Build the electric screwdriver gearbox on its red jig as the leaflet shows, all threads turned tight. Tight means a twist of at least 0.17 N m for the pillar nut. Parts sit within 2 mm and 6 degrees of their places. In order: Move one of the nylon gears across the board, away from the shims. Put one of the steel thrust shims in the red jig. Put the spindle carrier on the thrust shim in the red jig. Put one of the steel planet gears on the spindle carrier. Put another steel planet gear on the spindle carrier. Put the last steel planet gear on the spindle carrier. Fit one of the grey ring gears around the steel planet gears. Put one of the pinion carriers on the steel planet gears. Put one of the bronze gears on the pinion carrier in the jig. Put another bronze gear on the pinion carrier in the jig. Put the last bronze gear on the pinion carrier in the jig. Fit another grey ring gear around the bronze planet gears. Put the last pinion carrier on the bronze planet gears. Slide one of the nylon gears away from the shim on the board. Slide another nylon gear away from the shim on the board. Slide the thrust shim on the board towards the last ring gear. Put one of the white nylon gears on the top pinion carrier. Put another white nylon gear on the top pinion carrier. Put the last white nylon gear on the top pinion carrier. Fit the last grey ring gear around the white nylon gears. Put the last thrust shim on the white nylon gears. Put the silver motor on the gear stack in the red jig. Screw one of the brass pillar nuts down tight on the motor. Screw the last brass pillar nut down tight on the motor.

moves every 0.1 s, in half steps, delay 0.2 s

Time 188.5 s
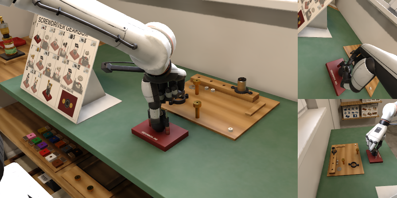C530 R499631443500600501516499599018t524538655i524591656m509563596r486559586l470557577e415516375

R522454514494498501500t500503499m500499507l501498504
R546468531494498501500m500500507l501498504
R572482547496498502500m500500505r500500503l500500502
R585496557496496502500t500501500l500500502
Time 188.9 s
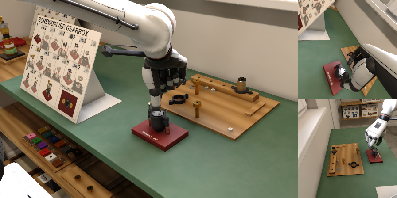C530 R501621444500600498516502599017t524539655i524592657m509562600r486559588l469556580e414516375

R589502558497496500500r500500503l500500502
R588506556498498499500r500499502l501500502
R586506558498498499500l501500502
R588508559497498498500r500499501
